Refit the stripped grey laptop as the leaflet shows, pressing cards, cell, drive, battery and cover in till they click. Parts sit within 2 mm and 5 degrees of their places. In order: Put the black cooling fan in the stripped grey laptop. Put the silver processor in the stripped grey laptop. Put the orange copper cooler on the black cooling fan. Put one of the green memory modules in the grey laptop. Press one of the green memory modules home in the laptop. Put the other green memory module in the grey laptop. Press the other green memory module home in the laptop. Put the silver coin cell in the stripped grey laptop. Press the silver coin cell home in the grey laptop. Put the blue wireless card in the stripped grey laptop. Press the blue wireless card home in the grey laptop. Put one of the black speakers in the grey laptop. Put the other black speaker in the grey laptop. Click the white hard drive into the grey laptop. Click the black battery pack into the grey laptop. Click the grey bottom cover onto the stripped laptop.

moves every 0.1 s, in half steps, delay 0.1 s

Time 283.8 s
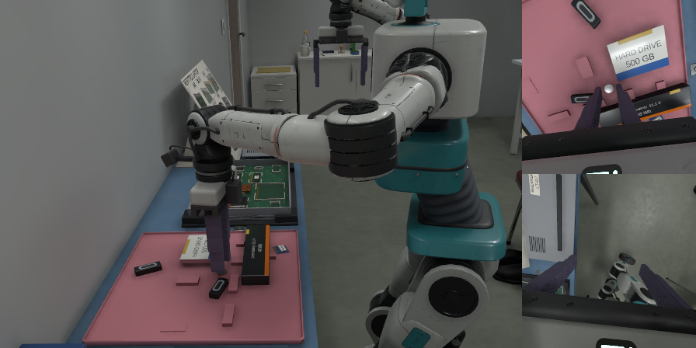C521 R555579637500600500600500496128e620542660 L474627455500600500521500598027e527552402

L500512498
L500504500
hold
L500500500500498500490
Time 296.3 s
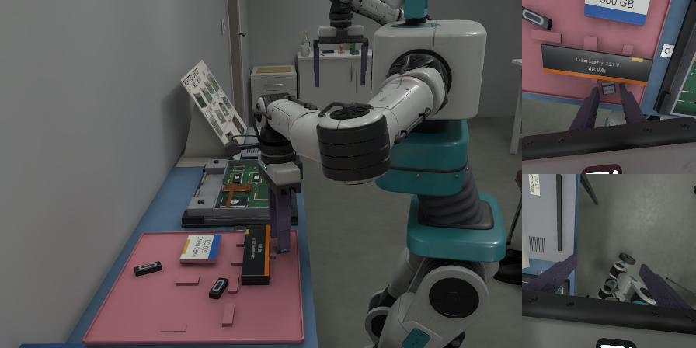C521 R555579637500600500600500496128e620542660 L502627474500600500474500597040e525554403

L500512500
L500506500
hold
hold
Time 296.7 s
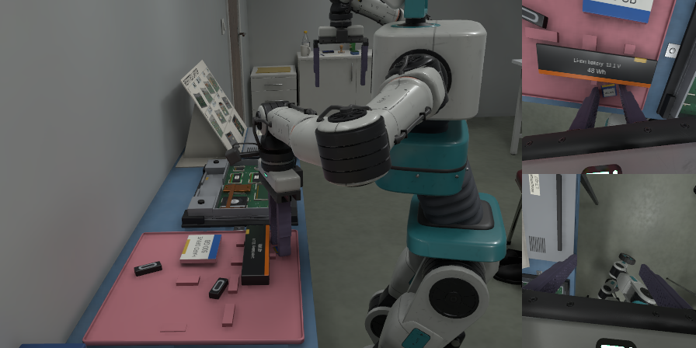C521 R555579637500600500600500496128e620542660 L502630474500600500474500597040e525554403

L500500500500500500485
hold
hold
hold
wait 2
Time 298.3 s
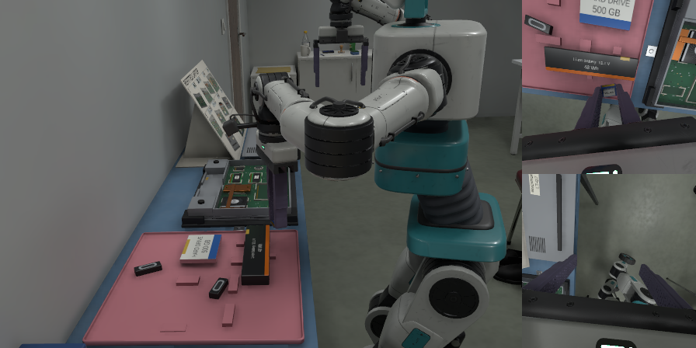C521 R555579637500600500600500496128e620542660 L501616480500600500475500597029e520553406

L476494604500508500500e406508594
L474500614502508500500
L474500616502510500500
L474498616502510502500
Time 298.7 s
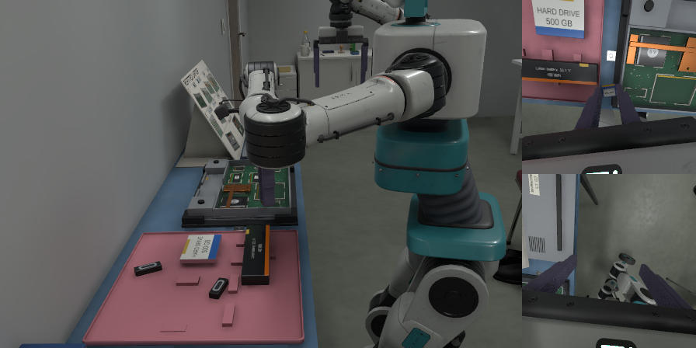C521 R555579637500600500600500496128e620542660 L494615506501600499483501598029e496556432

L474500616502508502500
L472500615502508500500
L472500615504510501500
L472502615504510503500e484490605
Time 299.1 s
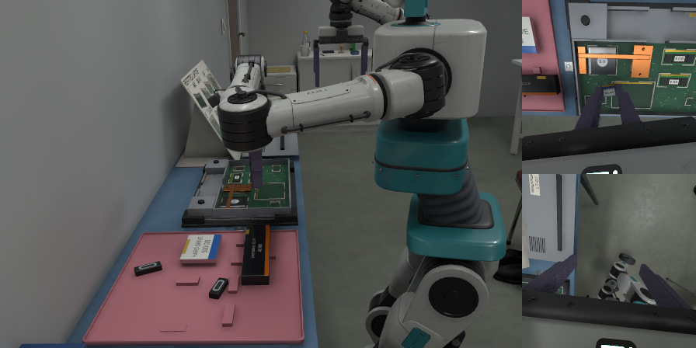C521 R555579637500600500600500496128e620542660 L489614529501600499488501599029e489557451

L472502615502508502500e491486606
L472500615502508502500e501492609
L472500615502510502500
L472500615502510502500
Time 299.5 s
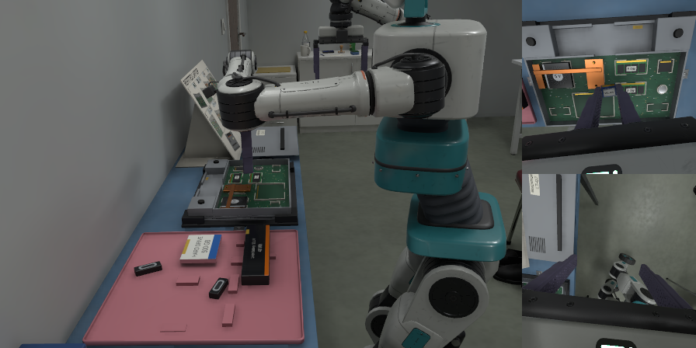C521 R555579637500600500600500496128e620542660 L484615554501600499495501600029e487555477

L473502611502508502500
L474506601504508503500
L477514582504506503500
L482524558502504502500
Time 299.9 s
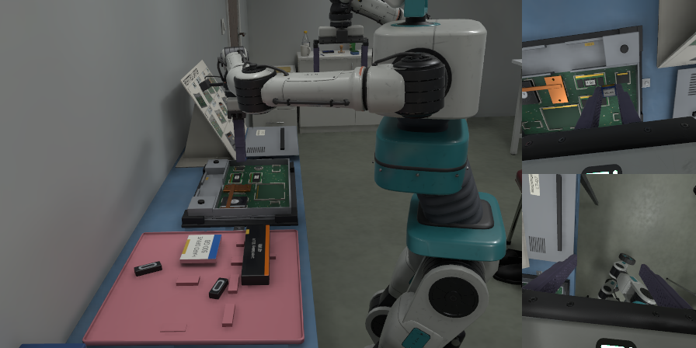C521 R555579637500600500600500496128e620542660 L478615577501600499502501600029e493554502

L487530533
L490532513
L494526503
L498518500
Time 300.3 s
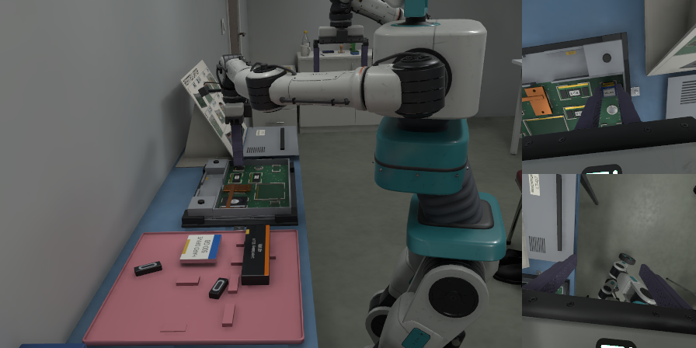C521 R555579637500600500600500496128e620542660 L476622583500600499503501600029e499555512

hold
hold
hold
L500502500
L500504500
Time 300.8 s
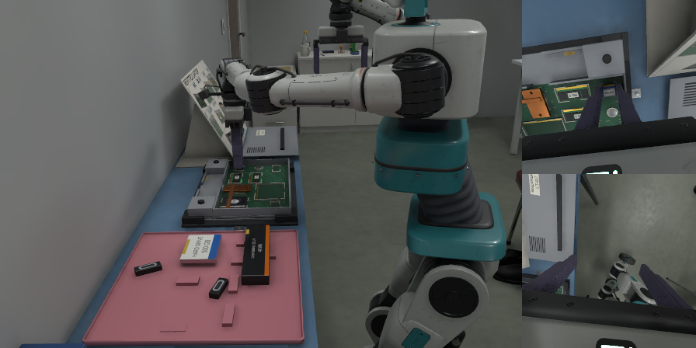C521 R555579637500600500600500496128e620542660 L476623583500600500503500600029e499557512

L500506500
L500506500
L500506500
L500504500
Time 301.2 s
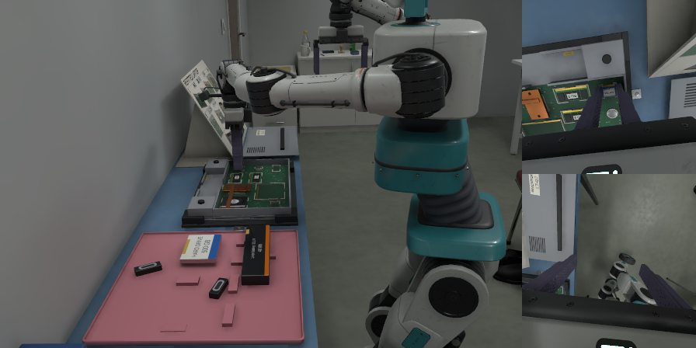C521 R555579637500600500600500496128e620542660 L476624583500600500503500600029e499557512

hold
L500502500
hold
hold
L500502500500500500510
L500502500500500500509
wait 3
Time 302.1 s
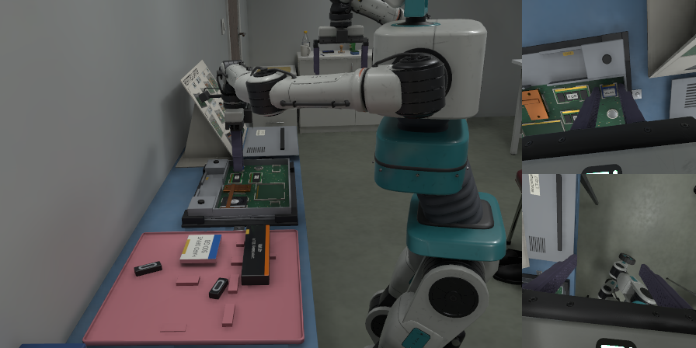C521 R555579637500600500600500496128e620542660 L476625583500600500503500600039e499558512

hold
L500496500
L500488500502500500500
L500486500502500500462
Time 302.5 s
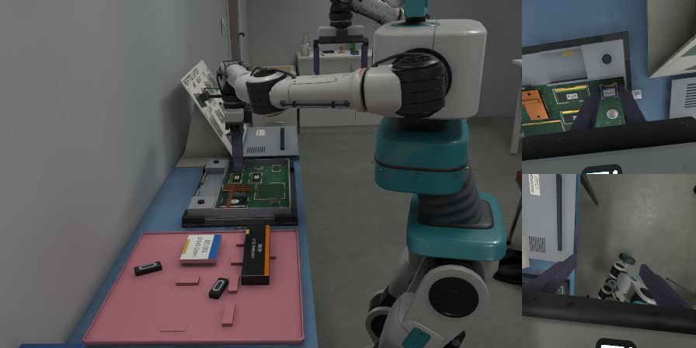C521 R555579637500600500600500496128e620542660 L476624583500600500503500600038e499558512

hold
hold
L500500500
L500504500
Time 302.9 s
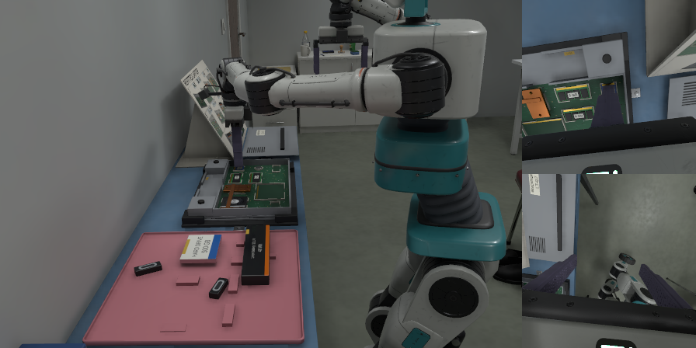C521 R555579637500600500600500496128e620542660 L476623583500600501503499600000e498557511

L500510500
L500518500
L500524500
L500518500
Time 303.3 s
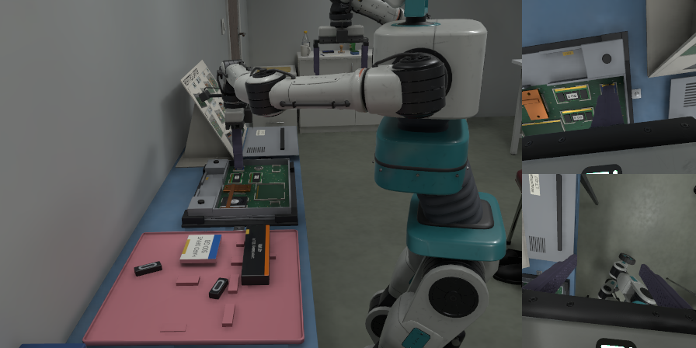C521 R555579637500600500600500496128e620542660 L476624583500600501503499600000e499558511

L500502500e498492498
L500494500
hold
hold
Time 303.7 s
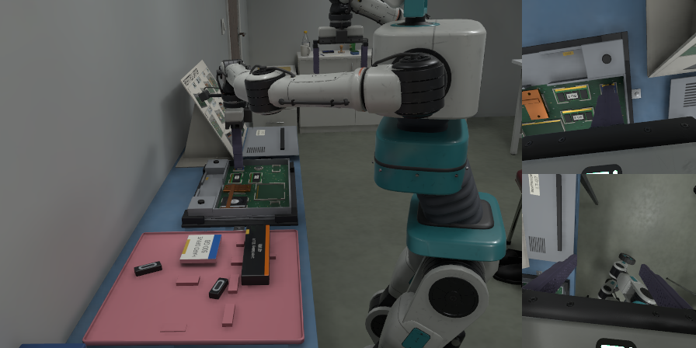C521 R555579637500600500600500496128e620542660 L476624584500600500503500600000e498556511

hold
hold
L500490500
L498480498
L495472489
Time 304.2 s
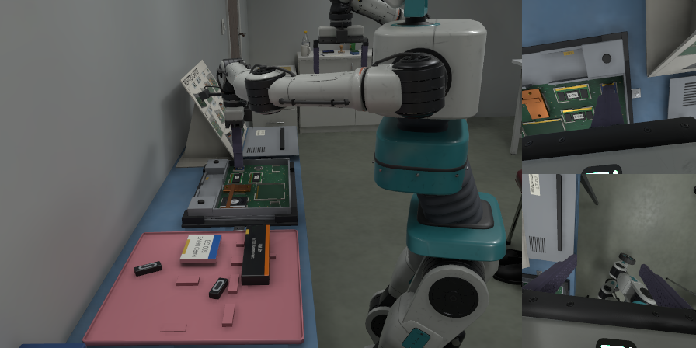C521 R555579637500600500600500496128e620542660 L476622584500600501503499600000e498555511

L493468475500498500536
L486470452500494500500
L478478426500492500500
L470488407500492498500
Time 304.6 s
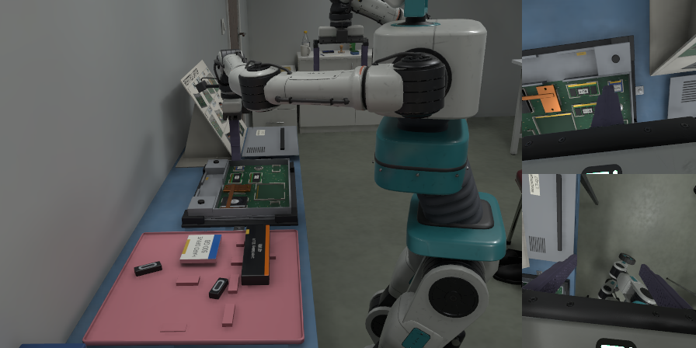C521 R555579637500600500600500496128e620542660 L475616578499600501501499600000e494554505

L466496394500490498500e466500398
L467500388498488498500
L467500386498488498500
L467502386498488498500
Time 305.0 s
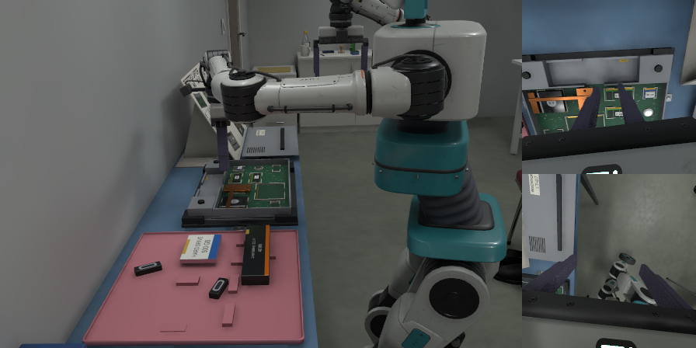C521 R555579637500600500600500496128e620543660 L468615555499600501493499600036e487554482

L465502388498488500500
L465500388498488500500
L467500388498488498500e513492407
L467500388500488498500e516492415
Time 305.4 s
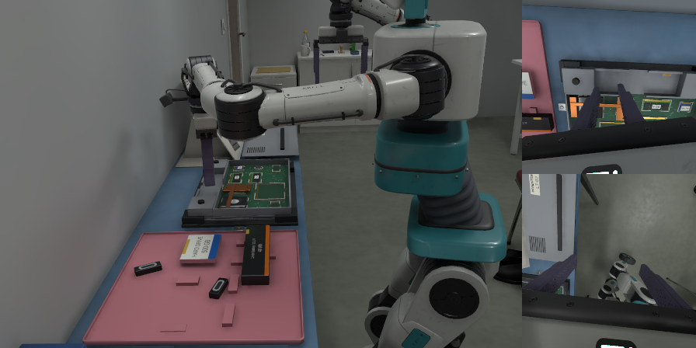C521 R555579637500600500600500496128e620542660 L459615527499600501482499598036e488555454

L465500390500490500500e521500420
L465502388498490500500e524500427
L465498388498488500500e528492429
L467500388498488500500
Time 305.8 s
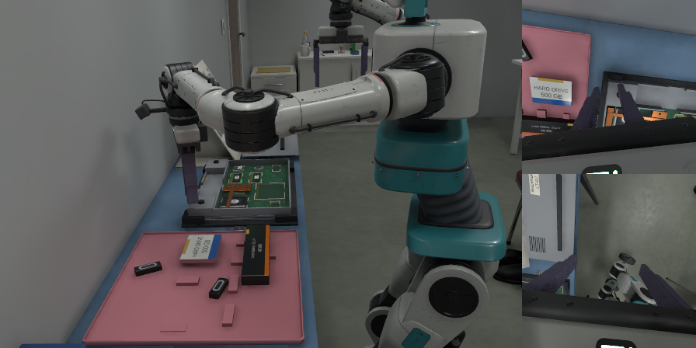C521 R555579637500600500600500496128e620542660 L453615505500600501475499597036e492555441

L465500388500488500500
L465500388500488500500
L467500390498488500500
L468506397498488500500
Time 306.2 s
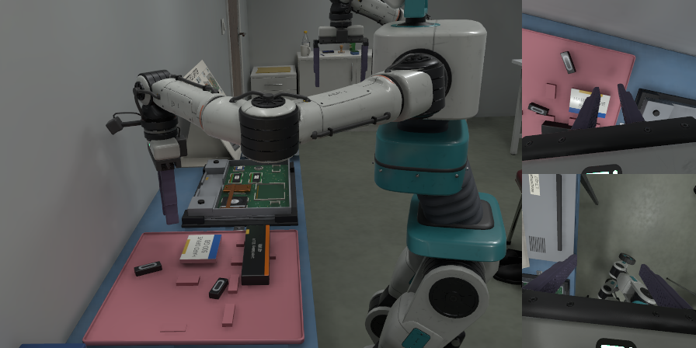C521 R555579637500600500600500496128e620542660 L445615477500600501466499594036e501554425

L472512409498490500500
L479518433498494502500
L486522456500496502500
L493522477e503496494
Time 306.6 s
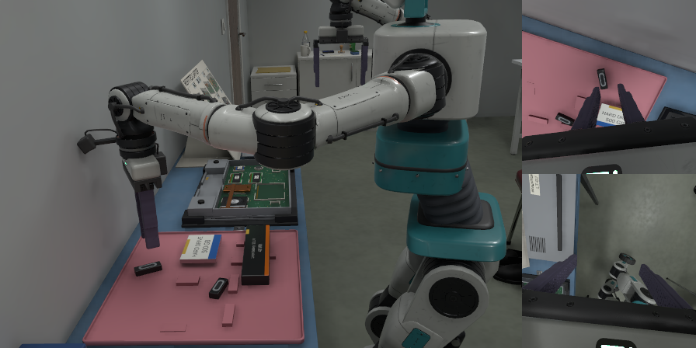C521 R555579637500600500600500496128e620542660 L439618460500600501460499592036e504555421

L497518494e502500498
L498508500e500502500
L500504500498498500500
L500500500
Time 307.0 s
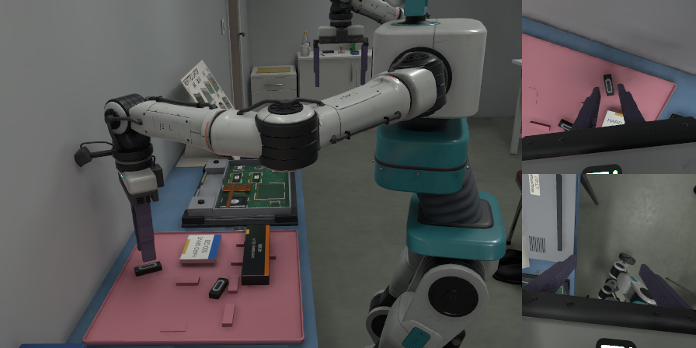C521 R555579637500600500600500496128e620542660 L439621458500600501459499591036e504555420

L500500500500500500500
hold
L500502500
L500510500
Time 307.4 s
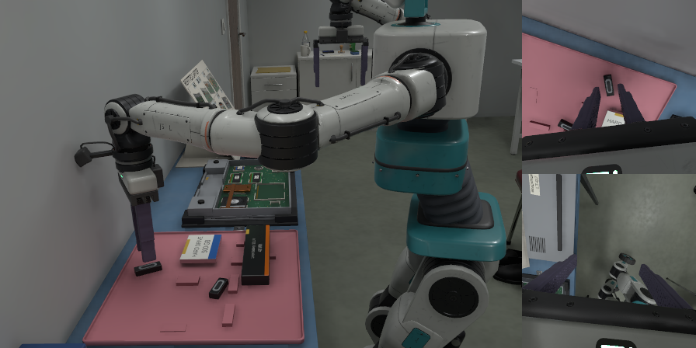C521 R555579637500600500600500496128e620542660 L439621458500600501459499591036e504555420

L498520500
L498530500498500500500
L498532500
L500524502
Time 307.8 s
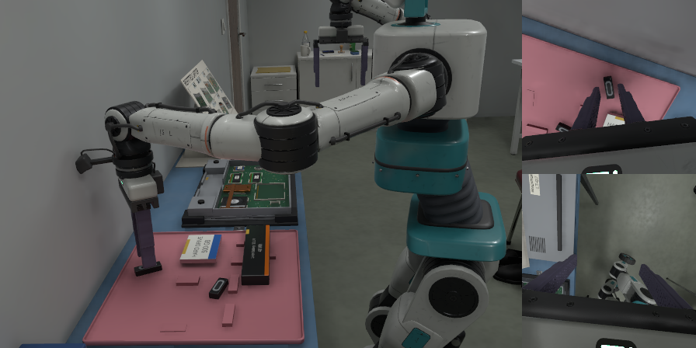C521 R555579637500600500600500496128e620542660 L438625458500600500459500591036e504556421

L500514502
hold
hold
L500500498500500500471
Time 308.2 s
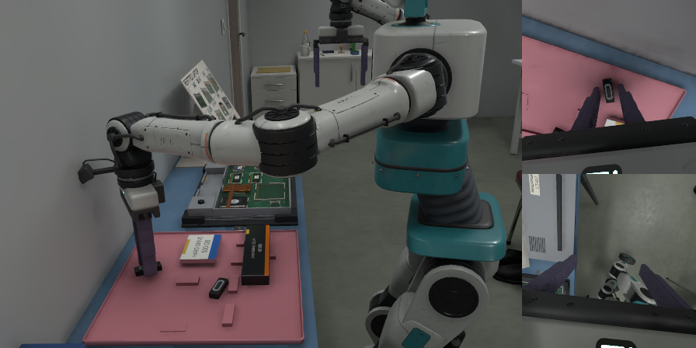C521 R555579637500600500600500496128e620542660 L438629458500600500459500591036e504557421

hold
L500500500
hold
hold
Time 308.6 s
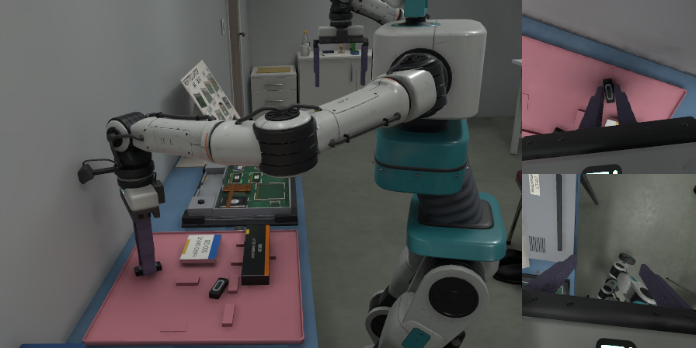C521 R555579637500600500600500496128e620542660 L438629458500600500459500591017e504557421

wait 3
L500492500
L500480500
L500464500
L504452503500502500500
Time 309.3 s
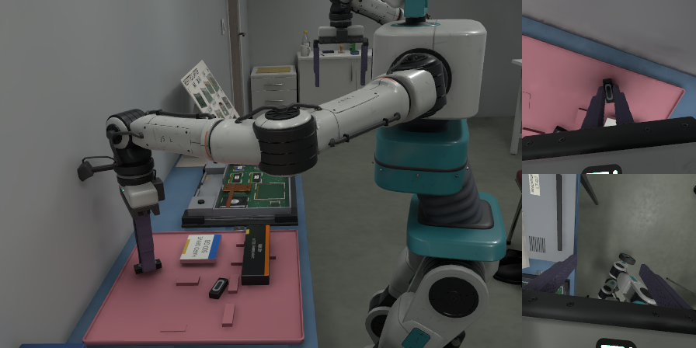C521 R555579637500600500600500496128e620542660 L438627458500600500459500591017e504557421

L511448510500510500500
L522454519500520500500
L536466533500534498500
L550482545500546498500
